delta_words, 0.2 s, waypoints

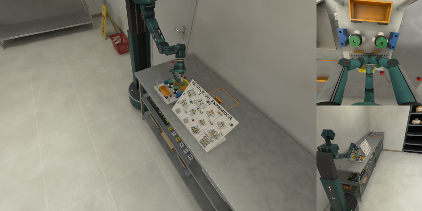R 192 863 964, 0 100 0, -7 0 100, 6, tips 0 -10 150, 8 5 149, -13 8 152. Base. Camera 1005, 3 79 61, 100 -3 0

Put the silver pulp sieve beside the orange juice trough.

R left 44 down 2 near 29 cw 2 close 6t500504498i495497496m513493494 B500500500
